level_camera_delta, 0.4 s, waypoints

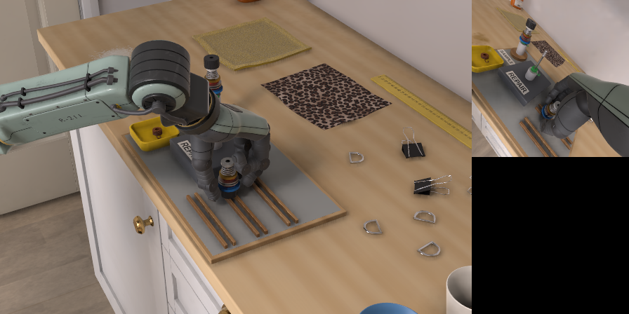R -26 641 881, 0 100 0, 70 0 71, 40, tips 19 27 148, 31 86 150, 8 86 150, -14 48 80. Camera 1582, -1 56 83, 100 2 0

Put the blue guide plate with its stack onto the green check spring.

R500500500500500500479t500509500i500491500m500491499r500500500
